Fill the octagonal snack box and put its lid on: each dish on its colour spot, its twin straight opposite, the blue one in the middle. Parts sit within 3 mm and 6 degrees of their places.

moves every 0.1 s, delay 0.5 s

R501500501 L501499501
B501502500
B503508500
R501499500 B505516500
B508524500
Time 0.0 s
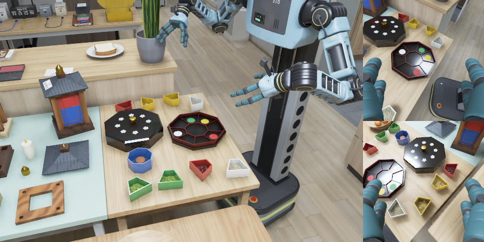C535 R491627586465568435415506552112t519434631i519566631m481566631r481434631e555630668 L559630475447555565570485570112t519566631i519434631m481434631r481566631e646632478

B511531500
L502501497 B514539500
B516546500
B517551500
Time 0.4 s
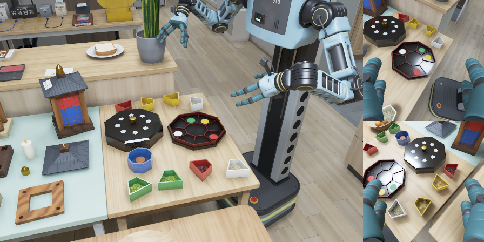C535 R491627584465567435415506552112t519434631i519566631m481566631r481434631e556630665 L559629473447555564570485570112t519566631i519434631m481434631r481566631e647632474

B519556499
B521560499
B522564500
B523567500
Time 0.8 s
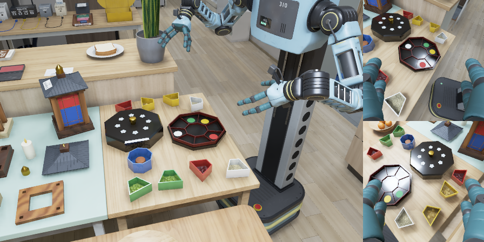C535 R495627567465568435415506552112t519434631i519566631m481566631r481434631e559630648 L563630456447555565570485570112t519566631i519434631m481434631r481566631e650632458

B524569500
B524569500
B523569500
B523568499
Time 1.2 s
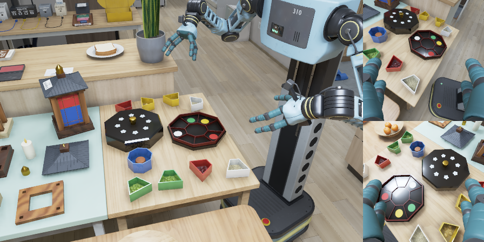C535 R501627541465568435415506552112t519434631i519566631m481566631r481434631e566630623 L569630431447555565570485570112t519566631i519434631m481434631r481566631e656632433

B523566499
B522562500
R500500501 B520558500
B518553500
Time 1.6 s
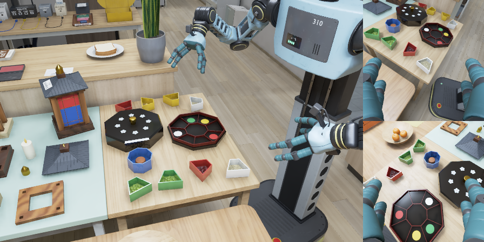C535 R508627511465568435415506552112t519434631i519566631m481566631r481434631e573630593 L576630400447555565570485570112t519566631i519434631m481434631r481566631e663632403

B516548500
B514542500
B512535500
B510527500
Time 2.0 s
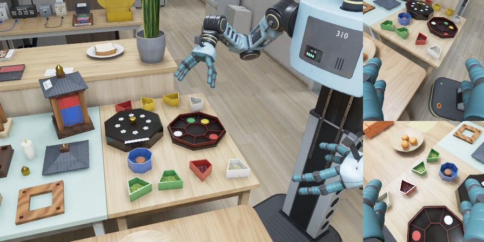C535 R514627483465568435415505552112t519434631i519566631m481566631r481434631e579630566 L582630373447554565570485570112t519566631i519434631m481434631r481566631e669632375

B507520500
B504512500
hold
hold
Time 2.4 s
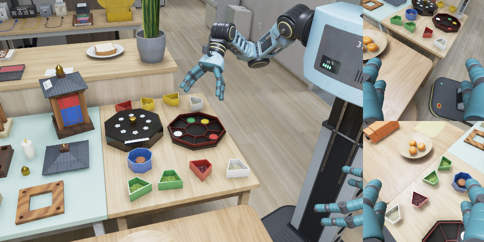C535 R519626463465568435415505552112t519434631i519566631m481566631r481434631e584630547 L587630353447554565570485570112t519566631i519434631m481434631r481566631e674632357

hold
hold
hold
hold
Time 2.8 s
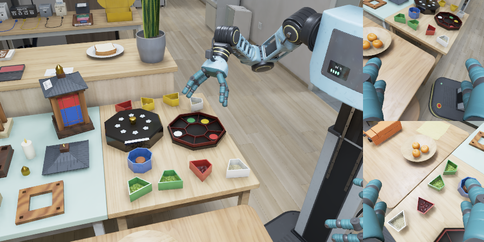C535 R520627459465568435415505552112t519434631i519566631m481566631r481434631e585630541 L588630348447554565570485570112t519566631i519434631m481434631r481566631e675632351

hold
hold
R500500505t500502500i500498500m500498500r500502500
R498500510500501500500t500512500i500488500m500488500r500512500
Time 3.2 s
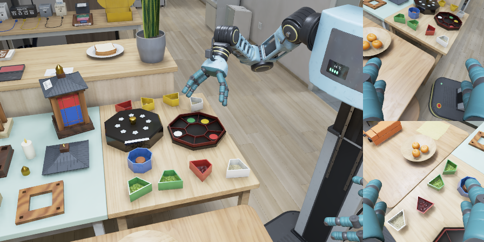C535 R520627460465568435415506552112t519434631i519566631m481566631r481434631e585630541 L587630349447555565570485570112t519566631i519434631m481434631r481566631e675632351

R494499523501504500500
R490499537503506499500t500511500i500489500m500489500r500511500
R486499552504508499500t500511499i500490499m500490499r500510499
R483500563504510498500t500511500i500489500m500489500r500511500
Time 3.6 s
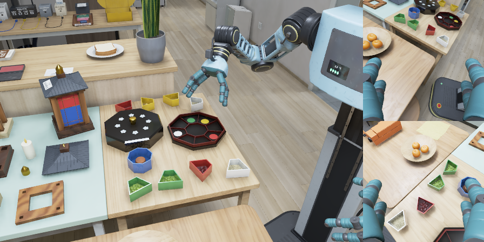C535 R520627460465568435415506552112t519435631i519565631m481565631r481435631e585630541 L588630349447555565570485570112t519566631i519434631m481434631r481566631e675632351

R481500569504511498500t500502500i500496500m500496500r500504500
R480502572505512498500t500513500i500479500m500479500r500521500
R481507572505511498500t500504500i500495500m500495500r500505500
R481514572505511497500t500517498i500477497m500477497r500523497
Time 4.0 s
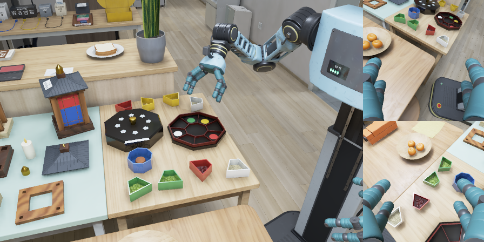C535 R517626469462569438417505556087t519449631i519552631m481552631r481448631e589630542 L588630349447555565570485570112t519566631i519434631m481434631r481566631e675632351

R480524572505512497500t500497499i500505499m500505499r500495499
R480534573505512497500t500495500
R480543573505512497500
R480551573505512497500e509498502
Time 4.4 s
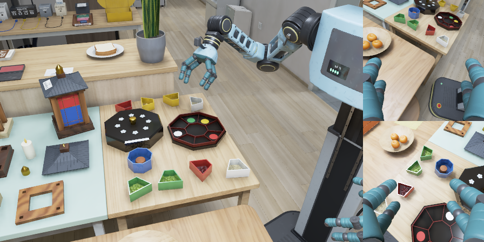C535 R511627492457573446425505566061t519461631i519537632m481537632r481462632e594630543 L588630349447555565570485570112t519566631i519434631m481434631r481566631e675632351

R481557573505512497500e505498502
R481561573505512497500
R481562573505512497500
R480562573506512497500
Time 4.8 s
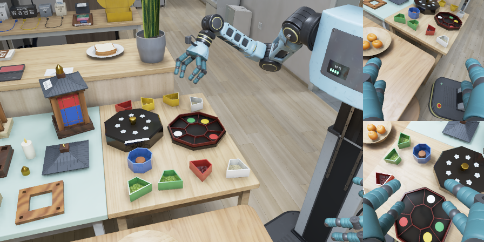C535 R504639518454577456435504576067t519458631i519541631m481541631r481459631e597630544 L588630349447555565570485570112t519566631i519434631m481434631r481566631e675632351

R480559572506512497500
R481555571505512496500
R483548566505511497500
R485539559504510497500
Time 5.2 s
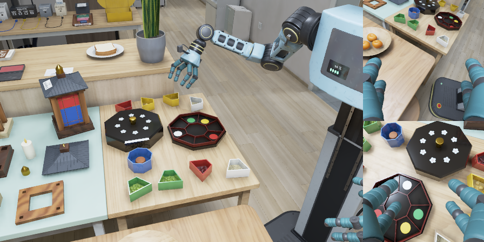C535 R498655538452580464443504582068t519457631i519542631m481542631r481458631e597630544 L588630349447555565570485570112t519566631i519434631m481434631r481566631e675632351

R490529543504508498500
R494519528
R498511514
hold
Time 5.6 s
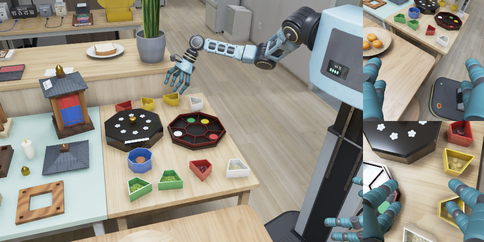C535 R492674561451583473454502589068t519457631i519542631m481542631r481458631e588628545 L587630349447555565570485570112t519566631i519434631m481434631r481566631e675632351

hold
hold
hold
R501505499
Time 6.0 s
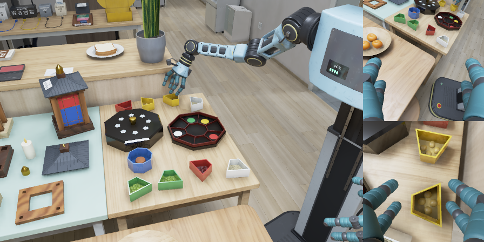C535 R489682573451585478460501592068t519457631i519542631m481542631r481458631e580625545 L587630349447555565570485570112t519566631i519434631m481434631r481566631e675632351

R501511499
R501519499
R501523499
R501523499
R501518499
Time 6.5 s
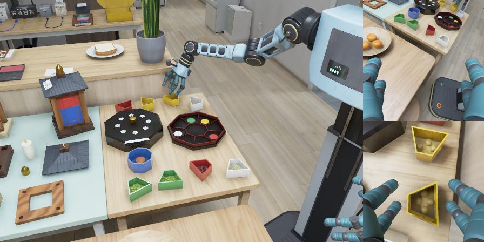C535 R489682573451585479460500592068t519457631i519542631m481542631r481458631e580625545 L587630349447555565570485570112t519566631i519434631m481434631r481566631e675632351

R501511499
hold
hold
hold
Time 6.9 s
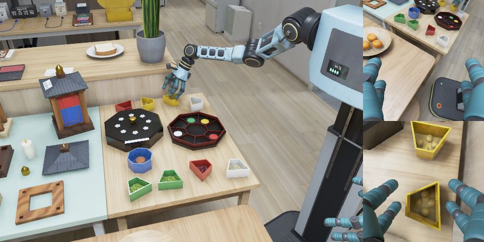C535 R489689573451585479460500592068t519457631i519542631m481542631r481458631e577625543 L587630349447555565570485570112t519566631i519434631m481434631r481566631e675632351

hold
hold
hold
R502498500
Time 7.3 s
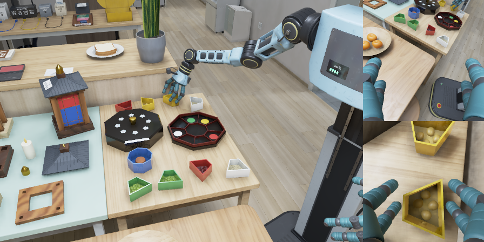C535 R489692573451585479460500592068t519457631i519542631m481542631r481458631e576626542 L587630349447555565570485570112t519566631i519434631m481434631r481566631e675632351

hold
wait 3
Rm500486500r500514500
hold
hold
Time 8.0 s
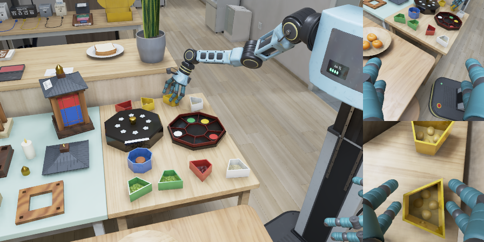C535 R489692573451585479460500592068t519457631i519542631m481542631r481458631e576626542 L587630349447555565570485570112t519566631i519434631m481434631r481566631e675632351

Rm500488499r500513499
Rm500485499r500515499
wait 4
R503492498500502500500
R507482494500505500500
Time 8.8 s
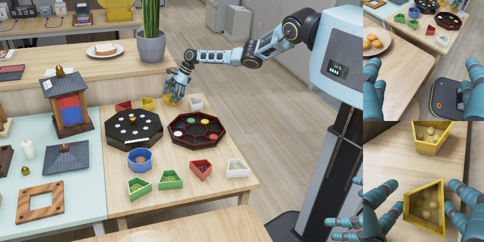C535 R489692573451585479460500592068t519457631i519542631m481536632r481464632e576626542 L587630349447555565570485570112t519566631i519434631m481434631r481566631e675632351

R516468483500511500500
R527457472500518500500
R538454460500525500500
R545457452500531500500
R548470448500534500500
R549482447499535501500e558520465
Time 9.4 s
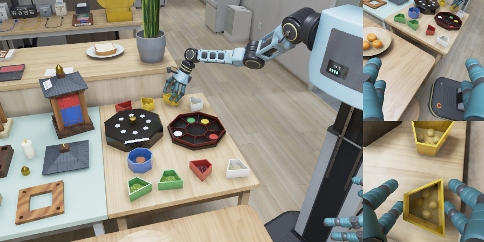C535 R490688571451585481465500594068t519457631i519542631m481536632r481464632e582628543 L587630349447555565570485570112t519566631i519434631m481434631r481566631e675632351

R549493446499536501500e551520457
R548499447499535501500
R544509451499533501500
R538518457499529501500
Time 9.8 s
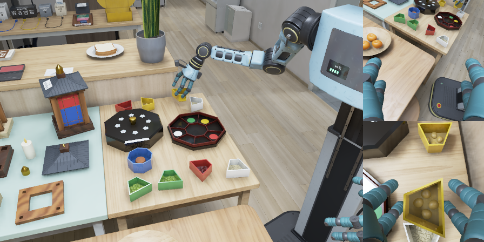C535 R503675557448585498494499600068t519457631i519542631m481536632r481464632e605634539 L588630349447555565570485570112t519566631i519434631m481434631r481566631e675632351

R528524468499521500500
R518524479499513500500
R509517489500507500500
R504510496500503499500
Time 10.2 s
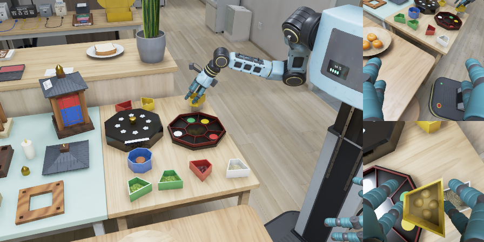C535 R518674541450585518533499595068t519457631i519542631m481536632r481464632e620641524 L588630349447555565570485570112t519566631i519434631m481434631r481566631e675632351

hold
hold
hold
hold
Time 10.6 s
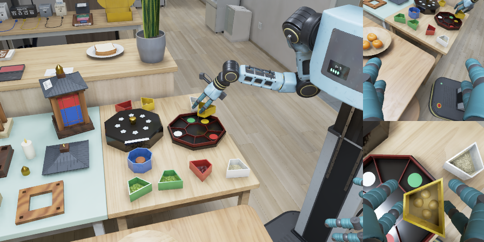C535 R525682532454585527550500586068t519457631i519542631m481536632r481464632e626643511 L588630349447555565570485570112t519566631i519434631m481434631r481566631e675632351

hold
hold
hold
R501500501
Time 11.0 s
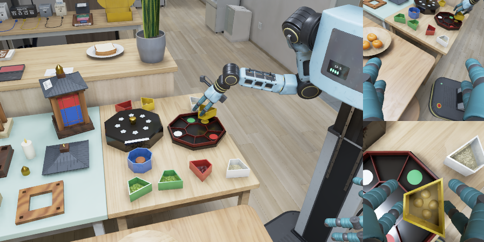C535 R525683532455585527551500586068t519457631i519542631m481536632r481464632e626643510 L588630349447555565570485570112t519566631i519434631m481434631r481566631e675632351

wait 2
R501502501
R501505501e502499502
R501510501e502499501
R501514501e502499500
R501515501e502500499
R501513501
R501510500
R501508500500500501500
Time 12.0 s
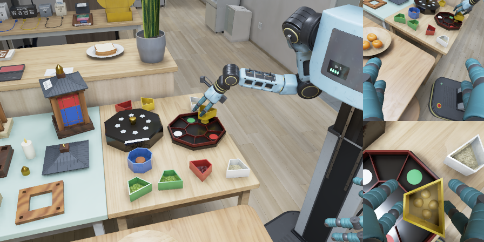C535 R525685532455585527551500586068t519457631i519542631m481536632r481464632e626643511 L588630349447555565570485570112t519566631i519434631m481434631r481566631e675632351

hold
hold
hold
hold
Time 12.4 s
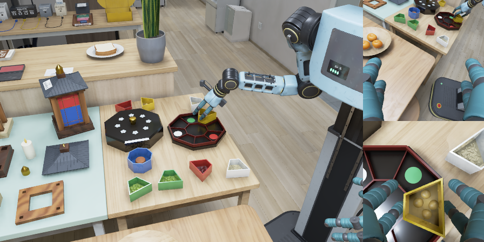C535 R525689532455585527551500586068t519457631i519542631m481536632r481464632e626643510 L588630349447555565570485570112t519566631i519434631m481434631r481566631e675632351

R500500501m500493499r500507499
R500499501m500501500r500501500
R500495501t500498500i500502500m500502500r500498500
R500490501t500495500i500505500m500504500r500496500
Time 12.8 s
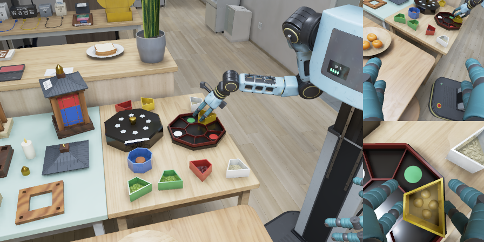C535 R525690532454585527551500586068t519457631i519542631m481536632r481464632e627643510 L588630349447555565570485570112t519566631i519434631m481434631r481566631e675632351

R500480499499498500500t500497500i500504500m500504500r500495500
R499474496499494499500t500499500
R497476488499484498500m500507499r500493499e498495521
R494483479499473496500e496492530
R491491471498463495500i500499500m500504499e491489538
R489496465498457494500e484488542
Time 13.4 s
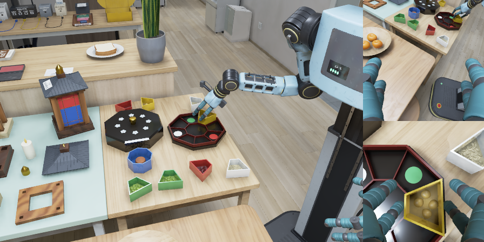C535 R525687532454585527551500586075t519454631i519545631m481539632r481461632e627643510 L588630349447555565570485570112t519566631i519434631m481434631r481566631e675632351

R488499462499453493500
R487499460500451493500
R487499460501450493500
R487499459502450493500
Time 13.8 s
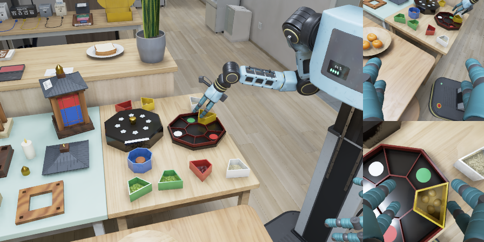C535 R523681526452586515529500596075t519454631i519546631m481545631r481455631e626641518 L588630349447555565570485570112t519566631i519434631m481434631r481566631e675632351

R486499459502450493500
R486499459503450493500
R486499459504450494500
R486499459505451495500
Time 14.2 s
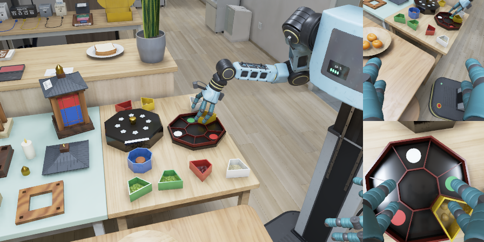C535 R518680511459591488470499595075t519454631i519545631m481545631r481454631e617638531 L588630349447555565570485570112t519566631i519434631m481434631r481566631e675632351

R486499459506451496500
R486499459506451497500
R486499459506451498500
R486498459506451499500
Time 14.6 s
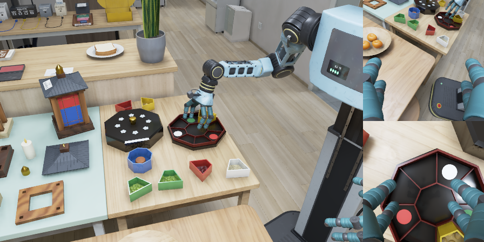C535 R515681499475594475429500570075t519454631i519545631m481545631r481454631e600634539 L588630349447555565570485570112t519566631i519434631m481434631r481566631e675632351

R486498459507451500500
R486498459507451501500
R486498458507451502500
R487498458506451503500
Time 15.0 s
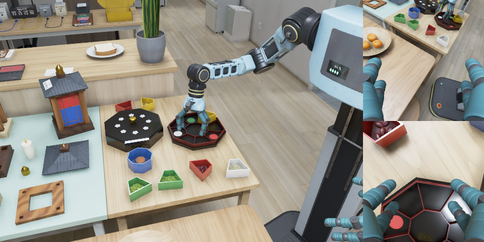C535 R510681483496596474401500516075t519454631i519545631m481545631r481454631e580630539 L587630349447555565570485570112t519566631i519434631m481434631r481566631e675632351

R487498457505451504500
R488498457505451505500
R488498457504451506500
R488498457504451507500
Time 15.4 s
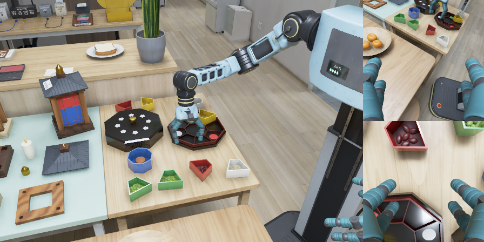C535 R505681470508598483407501462075t519454631i519545631m481545631r481454631e563628529 L587630349447555565570485570112t519566631i519434631m481434631r481566631e675632351

R488498458503451507500
R489499459502452507500
R489501462501455507500
R491505467500461507500
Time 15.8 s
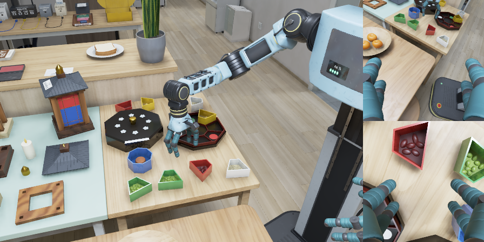C535 R501681458510599492435500424075t519454631i519545631m481545631r481454631e552627515 L587630349447555565570485570112t519566631i519434631m481434631r481566631e675632351

R493508475500471505500
R497510485500482503500
R499507493500491502500
R500504498499496501500
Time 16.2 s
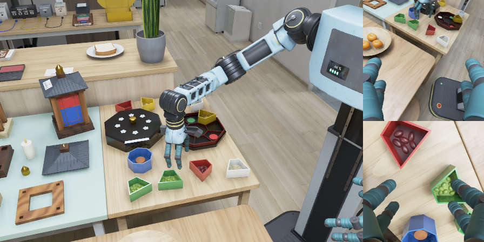C535 R497681445505600500484500401075t519454631i519545631m481545631r481454631e546624502 L588630349447555565570485570112t519566631i519434631m481434631r481566631e675632351

hold
hold
hold
R501506501i500499500m500499500
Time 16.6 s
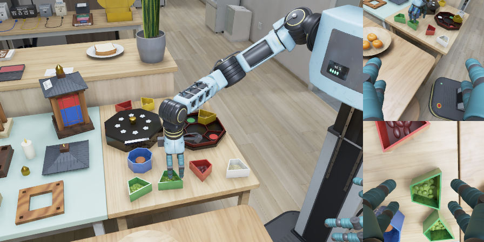C535 R495684438500600501511501401075t519454631i519545631m481545631r481454631e545623496 L588630349447555565570485570112t519566631i519434631m481434631r481566631e675632351

R501512501t500507500i500489500m500489500r500511500
R502521501t500503500i500497500m500497500r500503500
R502525501t500510499i500484499m500485499r500515499
R502524501t500499500i500503500m500503500r500498500
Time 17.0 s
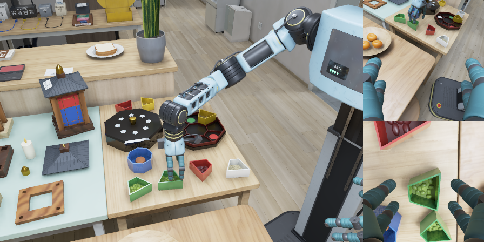C535 R495684438500600500512500401075t519454631i519545631m481545631r481454631e545623496 L588630349447555565570485570112t519566631i519434631m481434631r481566631e675632351

R501519501
R501512501
Ri500504500
hold
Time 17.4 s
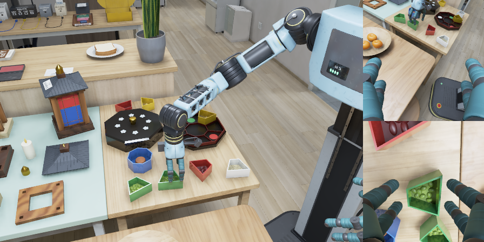C535 R495690438501600500511500401063t519460631i519539631m481539631r481460631e546624494 L588630349447555565570485570112t519566631i519434631m481434631r481566631e675632351

hold
hold
Rm500492500r500508500
Rm500486500r500514500
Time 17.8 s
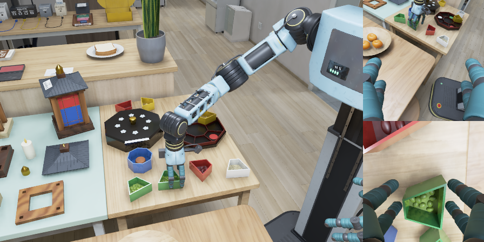C535 R495695438500600500511500401068t519458631i519542631m481542631r481458631e547625493 L588630349447555565570485570112t519566631i519434631m481434631r481566631e675632351

hold
Rm500490500r500510500
Rm500484498r500516498
hold
Rr500516498
hold
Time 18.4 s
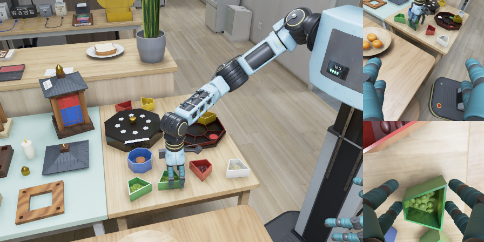C535 R495695438500600500511500401069t519458631i519543631m481536631r481464632e547625493 L588630349447555565570485570112t519566631i519434631m481434631r481566631e675632351

hold
R501491501
R501481502500501500500
R501466506500504500500
R502456512500510500500
R503455523500520500500
R505460534500531500500
R506473544500540500500
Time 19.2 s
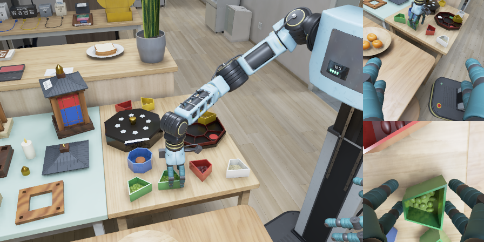C535 R495692438500600500511500401069t519458631i519543631m481536632r481465632e547625494 L587630349447555565570485570112t519566631i519434631m481434631r481566631e675632351

R507485550500545500500
R507494553500548499500
R507499554500548499500
R507500554500549499500
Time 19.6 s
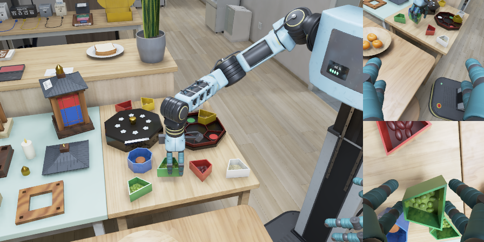C535 R496678445500600500488499401069t519458631i519543631m481536632r481465632e546623502 L588630349447555565570485570112t519566631i519434631m481434631r481566631e675632351

R508500554501549500500
R508499554501549500500
R508499554501548500500
R507499553500548500500
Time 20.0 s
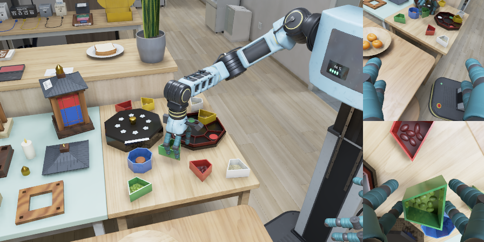C535 R498676459500600499445499417069t519458631i519543631m481536632r481465632e551625516 L588630349447555565570485570112t519566631i519434631m481434631r481566631e675632351

R507499553500548500500
R507499553500549500500
R508499553501549499500
R508500553501549499500
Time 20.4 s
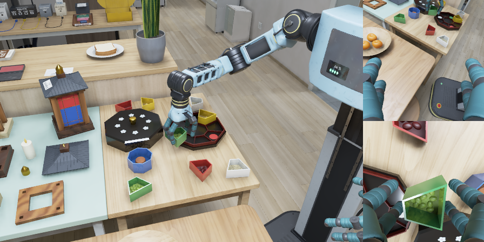C535 R501676477500600500409499457069t519458631i519543631m481536632r481465632e558624528 L588630349447555565570485570112t519566631i519434631m481434631r481566631e675632351

R508500553501548499500
R508500553501548500500
R508499553501549500500
R508499553501549500500e524504509
